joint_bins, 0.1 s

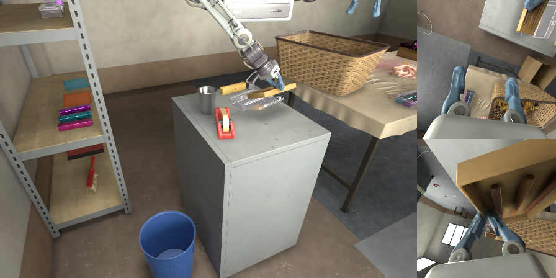R joints 100 16 42 110 3 5 52, 320 30 838, 4 66 -75, -83 -39 -39, 1. L joints 155 38 42 109 73 -44 78, 355 254 1093, 4 -3 -100, -94 -35 -2, 72. Torso joints 475. Base. Camera 1170 -370 1204, -82 12 -56, 15 99 0

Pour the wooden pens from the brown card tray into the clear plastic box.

122 136 122 142 113 145 102 0 128 128 128 128 128 128 128 255 128 128 128 128
